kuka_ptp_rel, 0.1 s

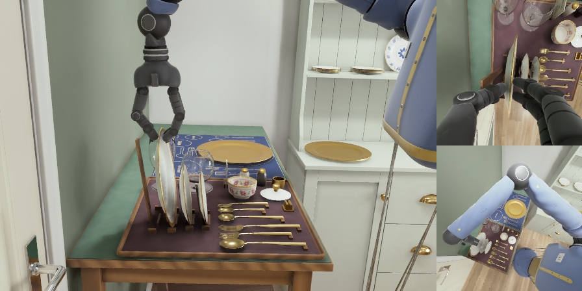R joints 113 0 -117 86 -65 27 -15, 769 164 249, -4 -1 -100, -98 -19 4, 11, tips 0 -17 177, 15 16 178, -15 17 178. Torso joints 892. Base. Camera 475 1109 510, 15 -95 -28, -99 -16 3

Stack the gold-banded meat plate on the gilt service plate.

GRIP(2.7)
SET_thumb({thumb_x 0.0, thumb_y 1.6, thumb_z 0.0})
SET_index({index_x 0.0, index_y -1.6, index_z 0.1})
SET_middle({middle_x 0.0, middle_y -2.0, middle_z 0.0})
